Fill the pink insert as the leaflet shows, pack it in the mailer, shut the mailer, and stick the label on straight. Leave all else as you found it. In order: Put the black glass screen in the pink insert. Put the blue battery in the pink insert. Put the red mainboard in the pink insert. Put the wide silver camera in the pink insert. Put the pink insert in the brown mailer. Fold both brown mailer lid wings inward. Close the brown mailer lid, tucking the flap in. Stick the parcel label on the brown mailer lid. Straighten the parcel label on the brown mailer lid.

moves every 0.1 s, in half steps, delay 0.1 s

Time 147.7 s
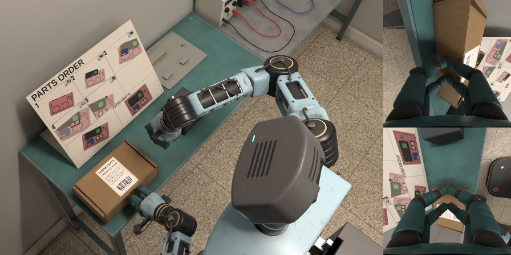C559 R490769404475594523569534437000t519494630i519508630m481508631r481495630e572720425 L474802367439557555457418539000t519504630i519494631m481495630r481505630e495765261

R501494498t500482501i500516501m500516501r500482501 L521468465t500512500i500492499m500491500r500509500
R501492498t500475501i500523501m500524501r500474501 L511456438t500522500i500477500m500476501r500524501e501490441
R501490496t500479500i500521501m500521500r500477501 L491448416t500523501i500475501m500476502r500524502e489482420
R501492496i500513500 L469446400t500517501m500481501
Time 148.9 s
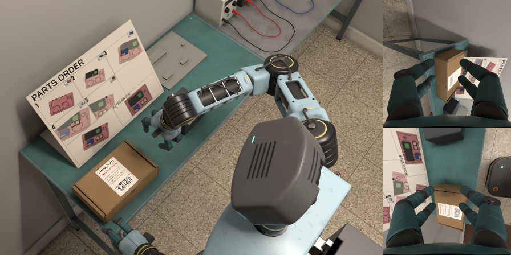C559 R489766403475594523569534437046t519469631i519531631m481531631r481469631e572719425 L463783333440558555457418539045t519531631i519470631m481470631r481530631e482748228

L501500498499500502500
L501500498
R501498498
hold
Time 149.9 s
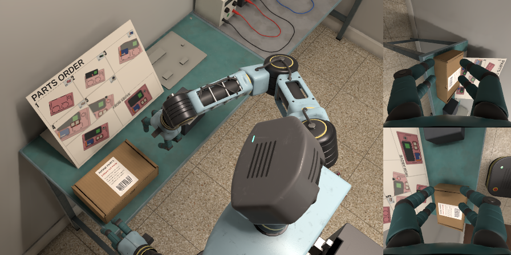C559 R489766403475594523569534437045t519469631i519531631m481531631r481469631e571719425 L463783333440557555458418539045t519531631i519470631m481470631r481530631e482748227

done
